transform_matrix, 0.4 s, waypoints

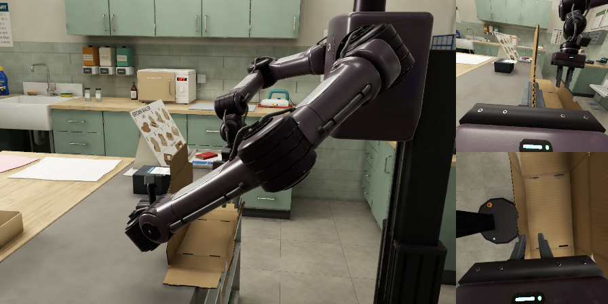R 373 -55 84, 0 26 -97, 100 0 0, 25. L 502 85 142, 1 -100 -7, -100 -1 3, 2. Base. Camera 241 996 517, 13 -96 -26, -99 -14 2
right matrix: -0.003 1.000 0.004 0.373 0.967 0.002 0.255 -0.055 0.255 0.004 -0.967 0.084; gripper: 0.025
left matrix: 0.030 -1.000 0.008 0.502 -0.065 -0.010 -0.998 0.085 0.997 0.029 -0.065 0.142; gripper: 0.002
base: 0.000 0.000 0.000

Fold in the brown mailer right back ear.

right matrix: -0.003 1.000 0.003 0.373 0.965 0.002 0.262 -0.054 0.262 0.004 -0.965 0.085
left matrix: 0.042 -0.999 0.006 0.500 -0.070 -0.009 -0.997 0.087 0.997 0.041 -0.071 0.136; gripper: 0.000
